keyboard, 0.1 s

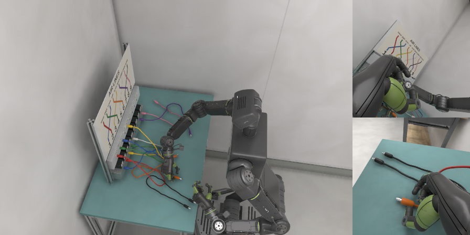R -28 1733 988, 42 89 -19, -43 1 -90, 16, tips 17 25 106, 17 69 108, 6 43 74, -10 40 66, -21 39 59. L 111 1497 826, 10 -9 99, 87 49 -4, 17, tips 17 -25 106, 17 -69 108, 6 -44 75, -10 -40 66, -21 -39 59. Base. Camera 1746, -1 77 64, 100 2 0

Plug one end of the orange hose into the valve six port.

R> f3
